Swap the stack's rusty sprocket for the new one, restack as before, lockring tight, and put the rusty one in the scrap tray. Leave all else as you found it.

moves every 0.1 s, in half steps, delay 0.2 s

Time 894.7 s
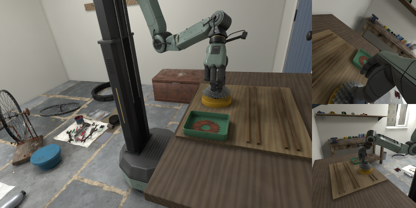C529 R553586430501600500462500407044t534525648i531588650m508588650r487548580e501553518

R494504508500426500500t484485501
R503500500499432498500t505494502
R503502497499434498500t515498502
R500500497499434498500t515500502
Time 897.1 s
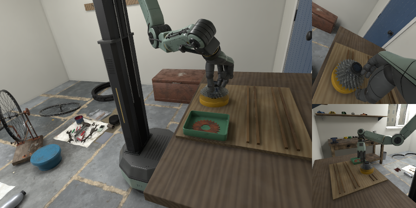C529 R551587430501600499576500565045t519524649i529588650m508588650r487548580e499540486

R488500510503500503500t500505500i503493500m500494500
R489502509503514503500t500505500i503495500
R492500509503536503500t500501499i503501500m500499499
R495500509501558502500t500505499i501499500m500497499r500500499
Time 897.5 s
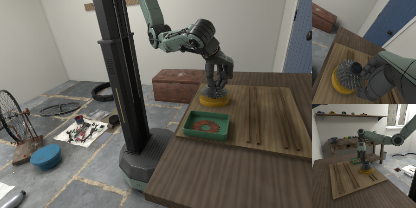C529 R551587430501600499577500564033t520530649i528581650m508582650r487548580e499540486

R498502507501576502500t500509498i501497499m500495498r500500496
R500502506501586502500t501511497i500496499m500494498
R500500503498586501500t501508498m500496499r500500496
R500500500498584501500t499494502i500503501m500504502r500500503
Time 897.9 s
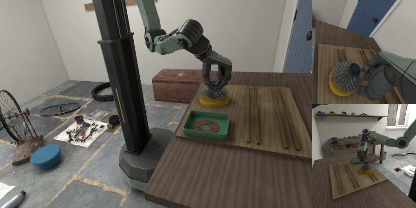C529 R550587431500600500596500527021t520537648i530576649m508576649r487549578e493547496

R501500502500580500500m500505502
R501500502499574498500
R500500500497570500500
R500500500498568501500
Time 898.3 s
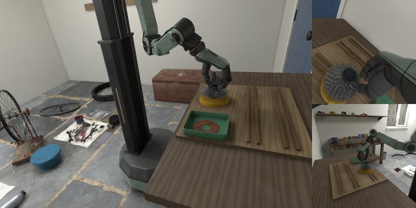C529 R550587431499600501594501465020t519537648i530577649m508577650r487548579e489554513

R500500500500568500500
R502500499500566500500
R500500500498564501500
R500500500498566501500
